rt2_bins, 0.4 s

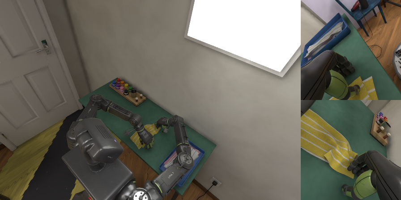R 556 49 15, 0 2 -100, -1 100 2, 36, tips 16 22 125, 21 73 126, 4 73 126, -13 72 122, -28 74 109. L 370 42 15, 1 2 -100, -2 100 2, 31, tips 15 -22 125, 21 -68 125, 4 -68 126, -12 -69 122, -28 -71 109. Base. Camera -64 -327 1076, 54 43 -72, 66 -75 5

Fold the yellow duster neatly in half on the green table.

0 128 124 128 128 128 128 159 127 128 128 128 127 127 128 128 128 128 128 128 128 128 128 126 123 128 129 129 128 181 128 126 127 128 127 128 128 128 128 128 128 128 128 128 128 128 128 128
